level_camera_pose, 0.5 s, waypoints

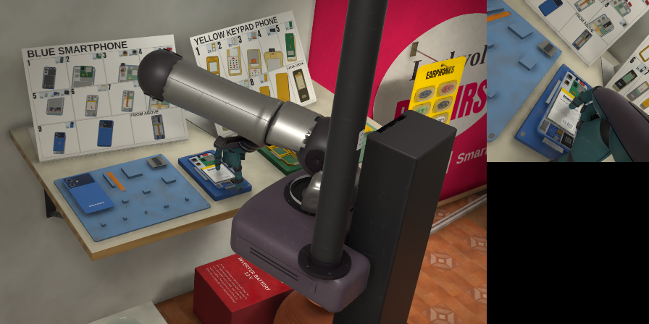R 32 1004 1542, 1 100 2, -54 -1 84, 59, tips 15 -3 124, 15 97 125, 7 43 74, -10 41 66, -22 40 59. Base. Camera 1042, 4 53 85, 100 -7 0
R508751635501600502446499584059t500500500i500500500m500500500r500500500l500500500 B500500500

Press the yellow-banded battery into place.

R508755635499600501446499584059t500499500i500501500m500501499l501499501
